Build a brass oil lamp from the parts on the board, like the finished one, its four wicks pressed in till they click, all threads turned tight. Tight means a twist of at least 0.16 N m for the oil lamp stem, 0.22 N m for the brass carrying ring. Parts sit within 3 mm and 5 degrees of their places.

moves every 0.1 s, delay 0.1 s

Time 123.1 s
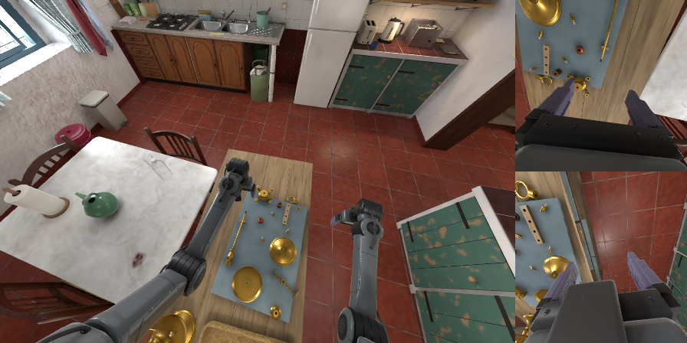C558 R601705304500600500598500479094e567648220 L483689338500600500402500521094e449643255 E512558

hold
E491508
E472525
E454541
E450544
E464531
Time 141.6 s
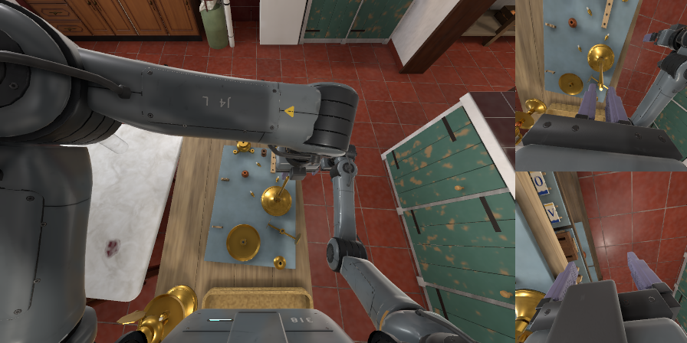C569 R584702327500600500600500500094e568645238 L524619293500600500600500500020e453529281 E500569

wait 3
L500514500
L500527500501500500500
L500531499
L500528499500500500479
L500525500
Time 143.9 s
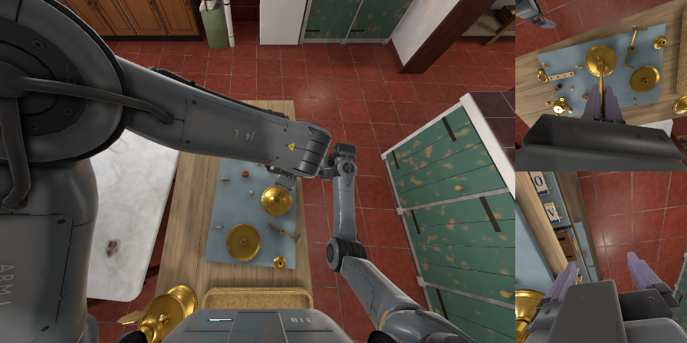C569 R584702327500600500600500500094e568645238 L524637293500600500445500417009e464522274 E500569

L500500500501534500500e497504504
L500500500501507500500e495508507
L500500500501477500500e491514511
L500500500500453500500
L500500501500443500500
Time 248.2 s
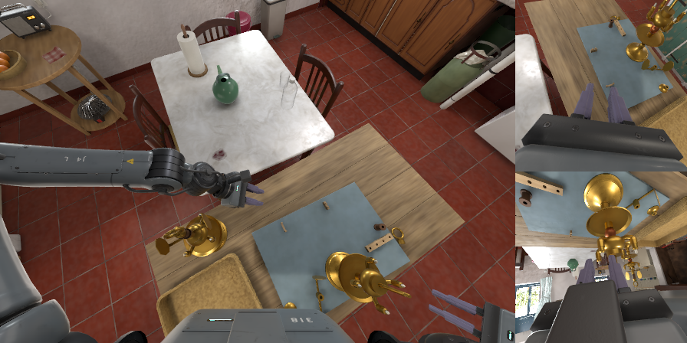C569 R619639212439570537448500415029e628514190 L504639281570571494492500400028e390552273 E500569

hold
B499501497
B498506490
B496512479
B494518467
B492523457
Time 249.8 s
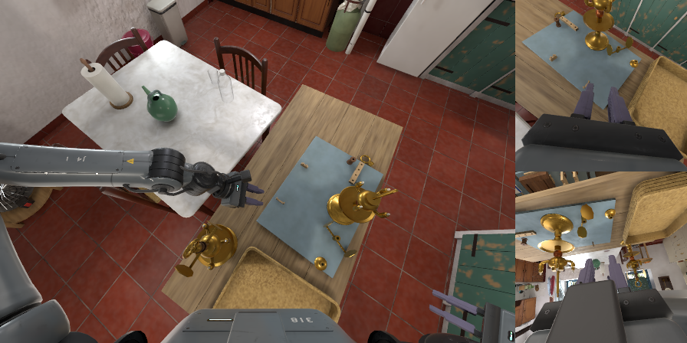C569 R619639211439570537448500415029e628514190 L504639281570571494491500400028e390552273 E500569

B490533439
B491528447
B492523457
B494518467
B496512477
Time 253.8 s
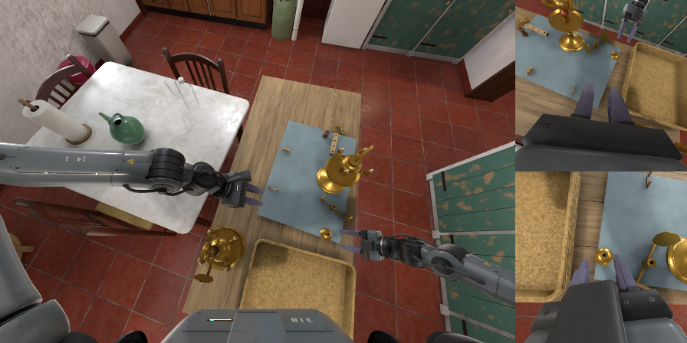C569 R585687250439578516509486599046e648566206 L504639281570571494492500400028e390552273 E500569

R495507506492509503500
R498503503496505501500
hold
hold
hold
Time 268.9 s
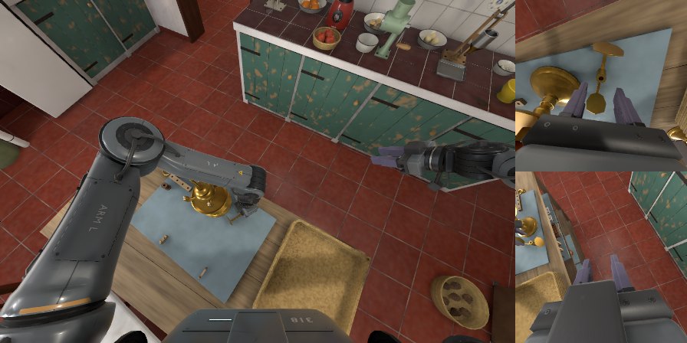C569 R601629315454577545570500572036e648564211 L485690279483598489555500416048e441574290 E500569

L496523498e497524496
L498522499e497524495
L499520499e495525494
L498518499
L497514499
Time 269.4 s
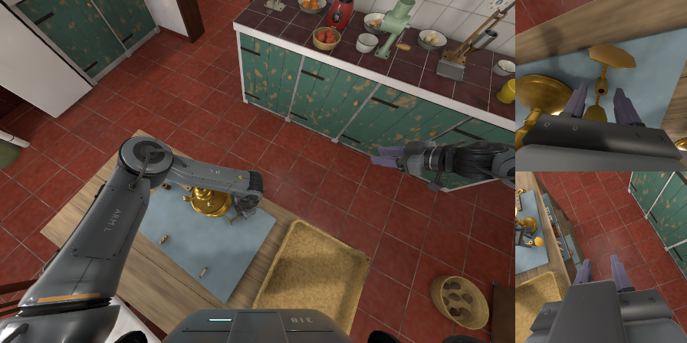C569 R601629315454577545570500572036e648564211 L484703278483598488555500416048e439588288 E500569

L499508500
hold
hold
L500500500500500500460
L500500500500500500460
L501500500500500500460
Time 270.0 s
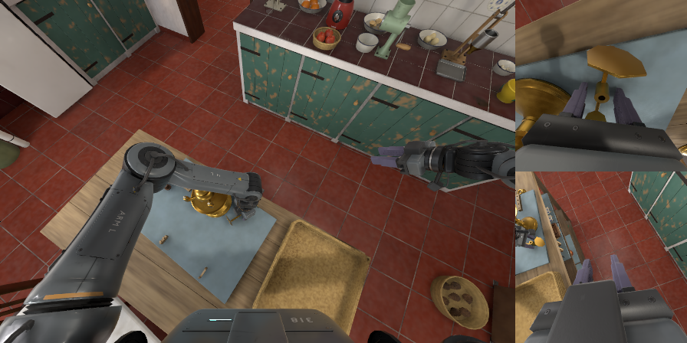C569 R601629315454577545570500572036e648564211 L483707278483598489555500416048e439591287 E500569

hold
L500500499500500500460
L500500499500500500472
hold
L500500500
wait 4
L500486500
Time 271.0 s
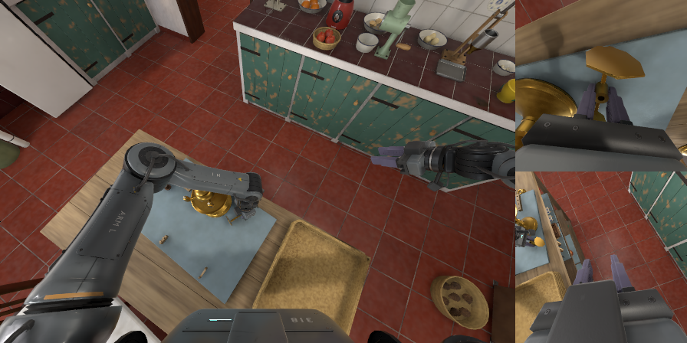C569 R601629315454577545570500572036e648564211 L483707277483598489555500416023e439591287 E500569

L503471499
L512465496
L524465491
L532462487500503501500
L530457489500506501500e529469504
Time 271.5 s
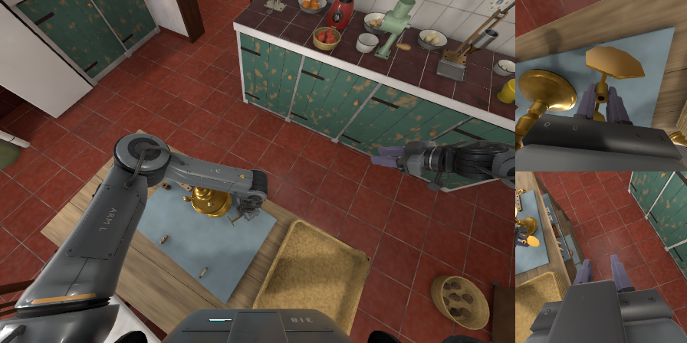C569 R600629315454577545570500572036e648564211 L488693275483598489555500416023e440583289 E500569

L512451496500511500500e514452504
L492446504500516500500e499439503
L481444509499517500500e488439499
L479445508499517501500e482445495
L481443509500518500500e482439489
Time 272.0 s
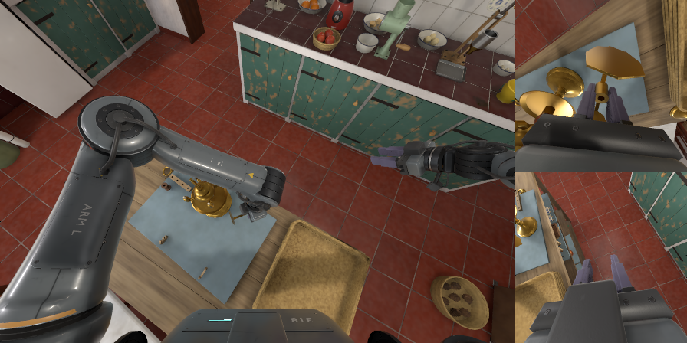C569 R600630315454577545570500572036e648564211 L492666274481598493535500406023e445558290 E500569

L481444509500518500500e480442485
L480444509499518500500e475450482
L480445509499517500500e473456479
L479445510500517500500e473451472
L475448511500517500500e472452466
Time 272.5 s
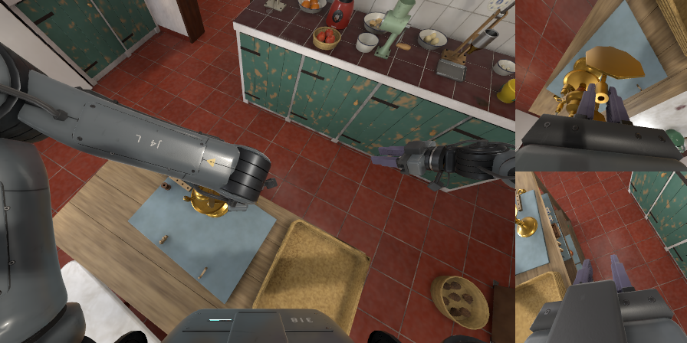C569 R601629315454577545570500572036e648564211 L481635279480598500502500400023e432528282 E500569

L466457515500515501500
L457468518499512501500
L453483519499507500500
L454496519500504500500
L464503515
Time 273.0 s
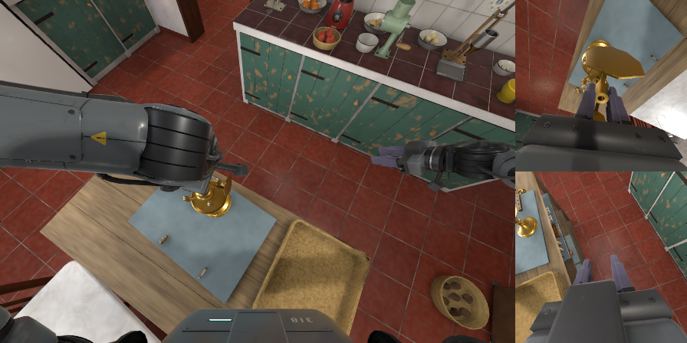C569 R601629315454577545570500572036e648564211 L461615287481598504477500403023e411513266 E500569

L477504510e485503494
L489503505e495500497
hold
L500500500
hold
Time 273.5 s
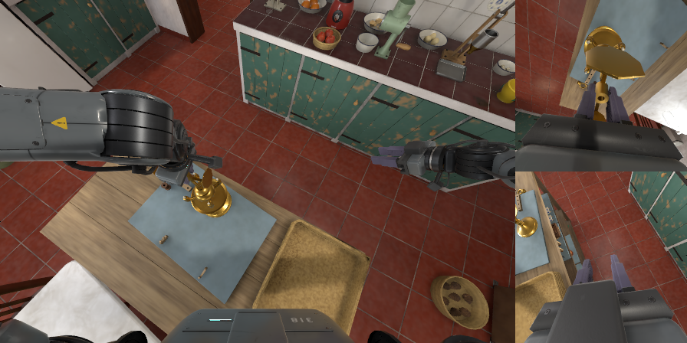C569 R601629315454577545570500572036e648564211 L450617292480598505475500403023e402515263 E500569

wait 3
L500501500
L501503500
L501506500
L500509500
L500511500
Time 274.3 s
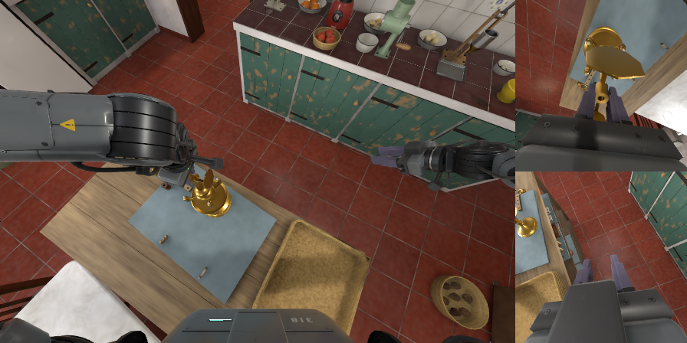C569 R601629315454577545570500572036e648564211 L450619292480598505475500403023e403516264 E500569

L500513500
L500517501
L500524500
L501531500
L501534500
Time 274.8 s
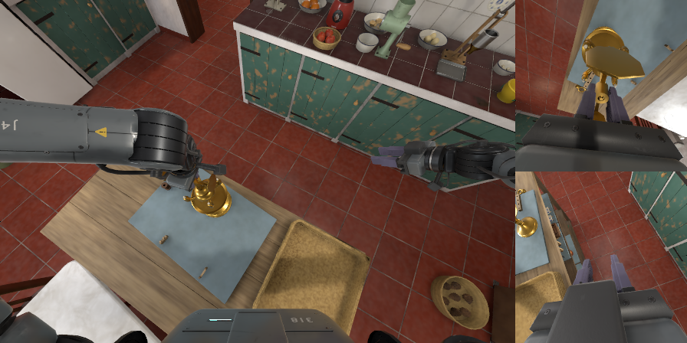C569 R601629315454577545570500572036e648564211 L450629292480598505476500403023e404521269 E500569

L501528500e506514512
L501520500e504510508
L501510500e502505504
hold
hold
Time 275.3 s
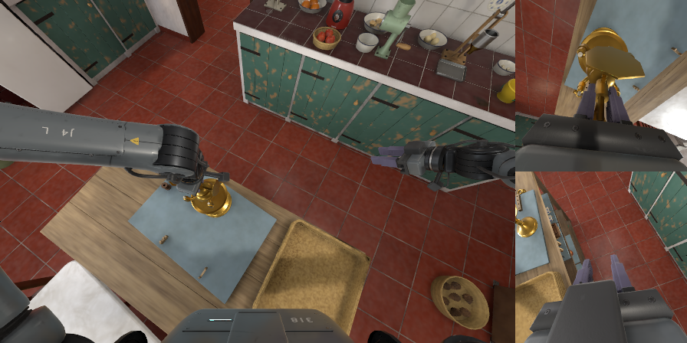C569 R600629315454577545570500572036e648564211 L450640292480598505475500403023e407528274 E500569

L500500500500500500515
hold
hold
hold
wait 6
L500485500
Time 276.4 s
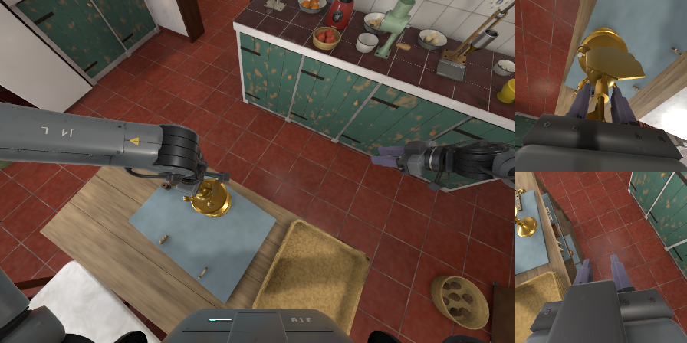C569 R601629315454577545570500572036e648564211 L450640292480598505475500403038e407528274 E500569

L500470501
L499457503500498500500
L496455506500495499515
L489480519501487499500e493492490
L482511532502478498500
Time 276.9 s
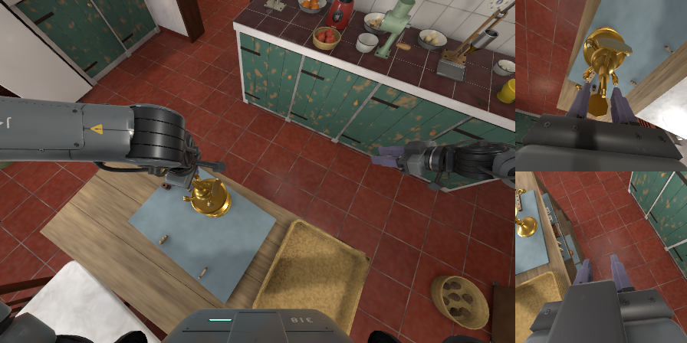C569 R601629315454577545570500572036e648564211 L449624293481598505479500402038e402520267 E500569

L479526537502474498500
L479531539503474498500
L479532537503474498500
L478532535503473498500e495531513
L476533531503473498500e491535511
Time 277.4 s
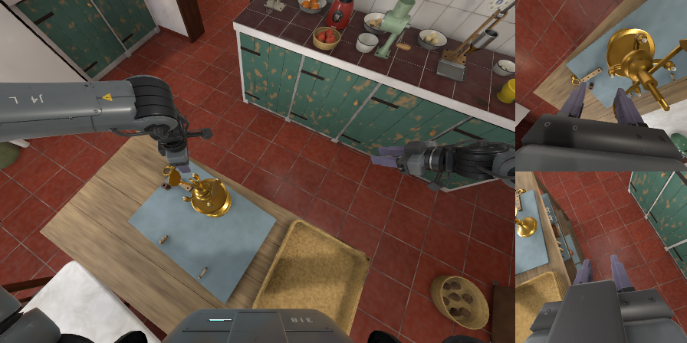C569 R601629315454577545570500572036e648564211 L439635312484599499524503403053e400530272 E500569

L475533525503474498500
L475534519503474498500
L474535514503474498500e486533501
L473535507503474498500e482535497
L471536501503473498500
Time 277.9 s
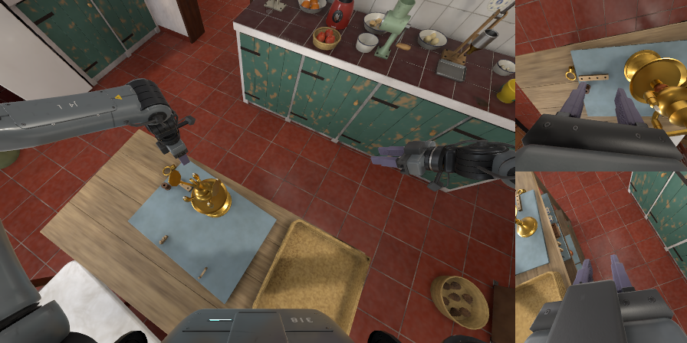C569 R601629315454577545570500572036e648564211 L425653324489599497568505427053e395548276 E500569

L470536495502473498500
L469536490502474498500e476531485
L468537486503474498500
L467538483503474498500
L468537483503475498500
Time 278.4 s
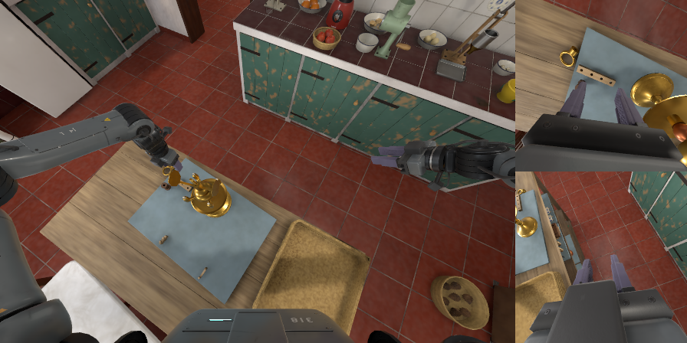C569 R601629315454577545570500572036e648564211 L409673321494600496595504470053e383564269 E500569

L469537483502475498500
L470536483502475498500
L472532485503477498500
L478524489502483499500
L485516493501489499500
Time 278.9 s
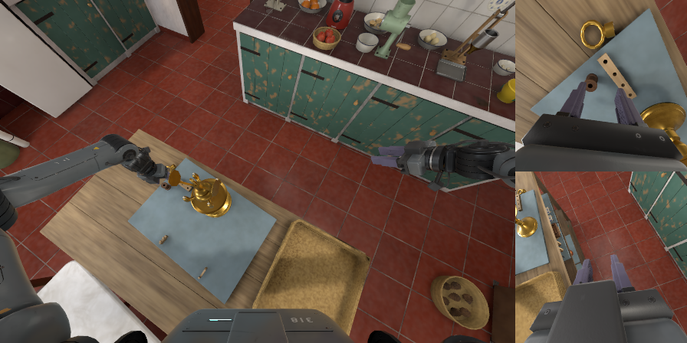C569 R601629315454577545570500572036e648564211 L392693312499600499599501517053e374575259 E500569

L494508497501494499500
hold
hold
hold
hold
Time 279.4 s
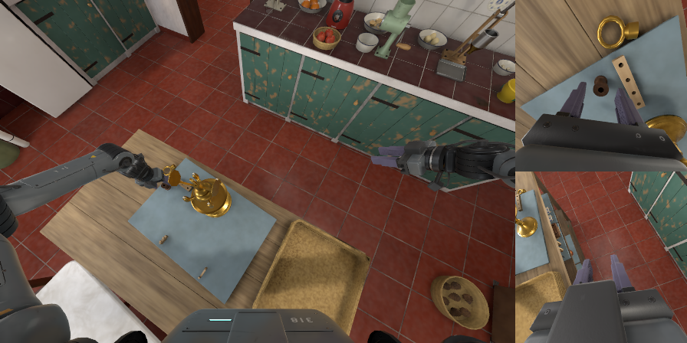C569 R601629315454577545570500572036e648564211 L388697310500600500596500527053e372578256 E500569

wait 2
L500509500
L500518499
L501521499
L501519500
L500515500
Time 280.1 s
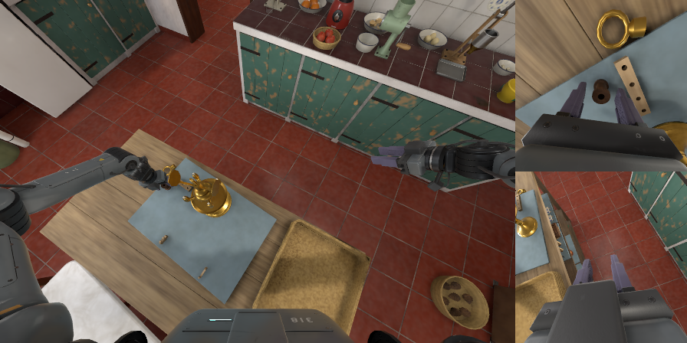C569 R601629315454577545570500572036e648564211 L388704310500600500596500527053e374581258 E500569

L500512500
L500507500
L500502500
hold
L500500500500500501460
L500500500500500501460
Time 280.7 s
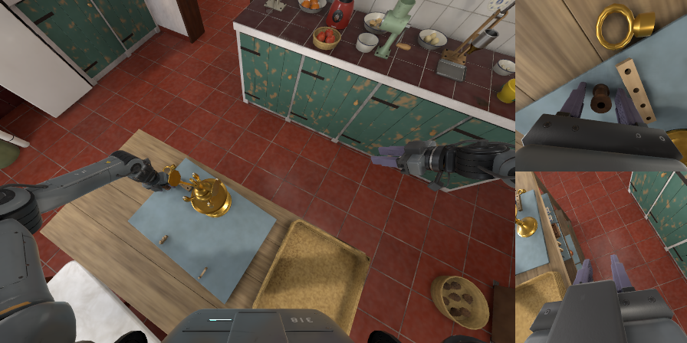C569 R601629315454577545570500572036e648564211 L388708310500600500596500527053e376585259 E500569

L500500500500500500460
hold
hold
L500500500500500500462
hold
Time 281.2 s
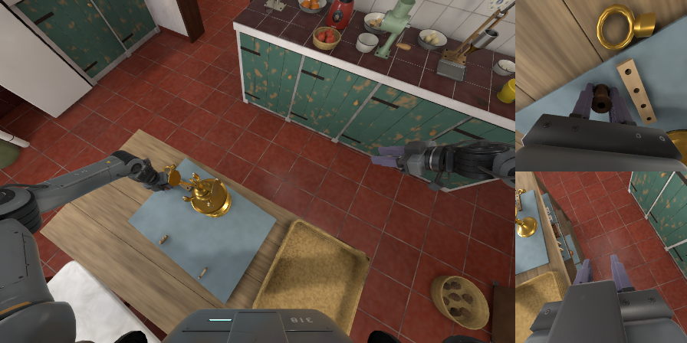C569 R601629315454577545570500572036e648564211 L388708310500600500596500527029e376585259 E500569

hold
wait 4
L501486500
L502470500500502500500
L505460499500507500500e488474492
L511456497499513500500
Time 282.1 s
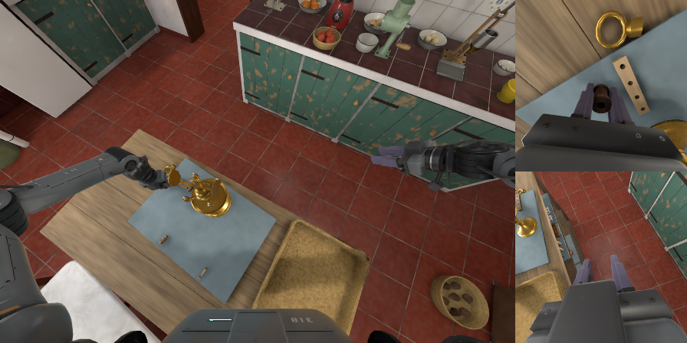C569 R601629315454577545570500572036e648564211 L389700310500600501597500525028e374581257 E500569

L518452495499520500500
L522450493500525500500
L524449493500527500500
L525449493499527500500
L525449493499527500500e497476495
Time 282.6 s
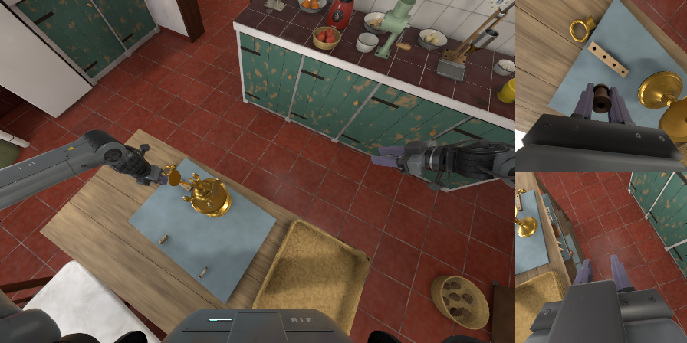C569 R601629315454577545570500572036e648564211 L400673306500600501599501483028e368567252 E500569

L524449493499528500500e500476497
L524448493499528500500e501478498
L525449493499527500500e502478499
L525448494499527500500e505474502
L525449493499528500500e508468502
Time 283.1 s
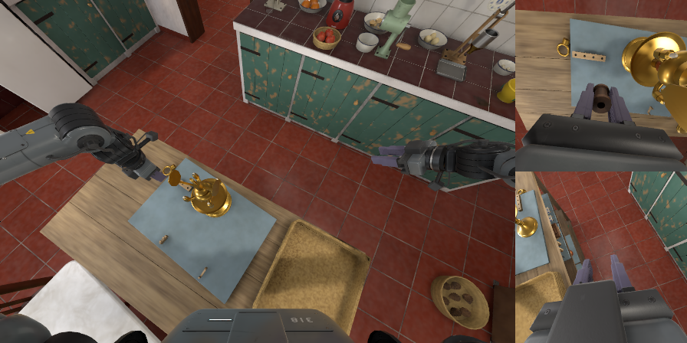C569 R601629315454577545570500572036e648564211 L413644303500600501577501436028e368554249 E500569

L526449493499528500500e512461502
L530451492499527500500e515458502
L538458490499524500500e519461505
L546469487500520500500e522469511
L551485485500514500500e524480518
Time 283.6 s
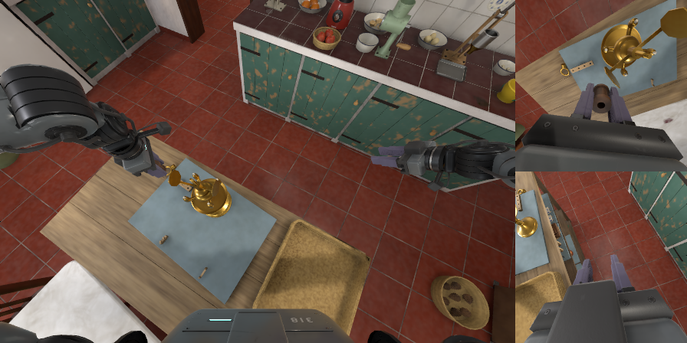C569 R600629315454577545570500572036e648564211 L430619298499600501537501407028e375534251 E500569

L550498486499508499500e526487522
L539505489499503499500
L526506492
L513504496
hold
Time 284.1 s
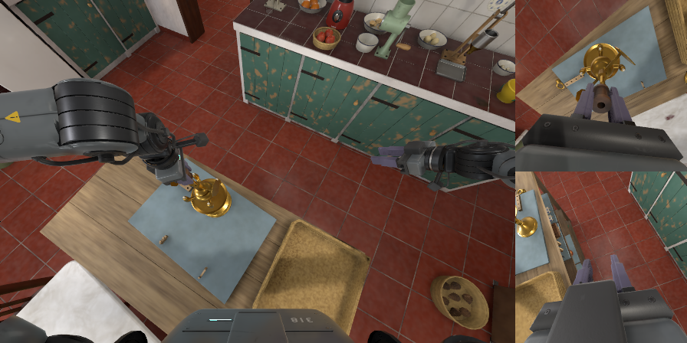C569 R601629315454577545570500572036e648564211 L451619291500600500527500404028e387528260 E500569

hold
hold
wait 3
L500501500
L499503500
L499507500
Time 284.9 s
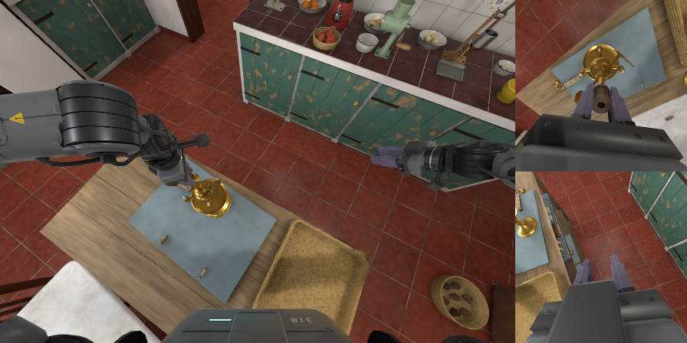C569 R601629315454577545570500572036e648564211 L451619291500600500527500404028e387528261 E500569

L500511500
L500512500
L500513500
L500519500
L500525500
